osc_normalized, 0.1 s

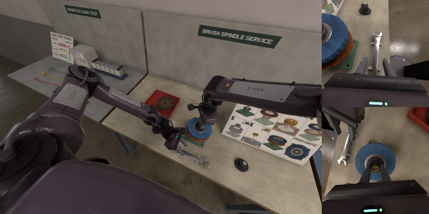R 543 -4 138, 0 0 -100, 86 52 0, 27. L 403 35 55, 0 -67 -74, -100 -1 0, 44. Base. Camera 126 36 707, 57 29 -77, 45 -89 0

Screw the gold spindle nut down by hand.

[0.000, 0.000, 0.000, -0.001, -0.001, 0.005, 0.80, 0.000, 0.000, 0.000, 0.000, 0.000, 0.000, 0.19, 0.000, 0.000, 0.000]
